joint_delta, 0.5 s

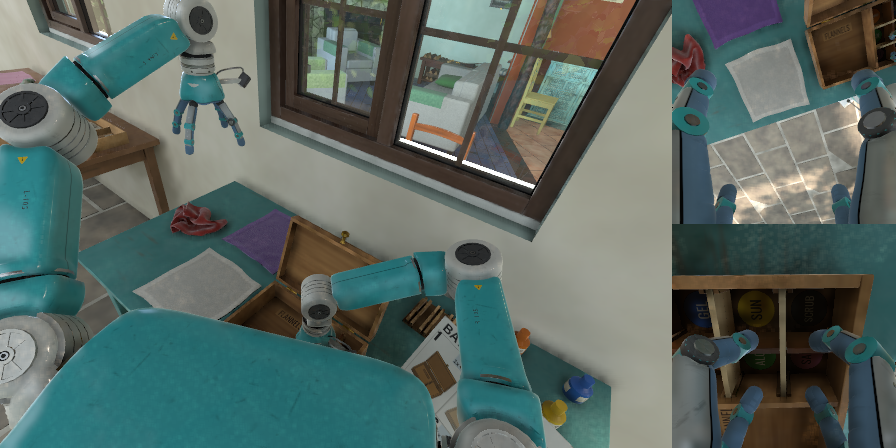R joints 91 25 -93 114 86 -72 -3, 298 -27 94, -3 -3 -100, -34 94 -2, 58, tips 0 -36 124, 35 0 124, 0 36 123, -35 0 123. L joints 121 56 -83 58 -65 115 -57, 500 282 506, 0 0 -100, 0 -100 0, 126, tips 0 73 123, 73 0 123, 0 -73 123, -73 0 123. Torso joints 463. Base. Camera -104 -91 811, 78 10 -61, 20 -97 10

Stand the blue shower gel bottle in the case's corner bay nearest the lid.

R580574596550621442553501t500500500i501500500m500501500r499500500 L499501500502500499501500 B500500500
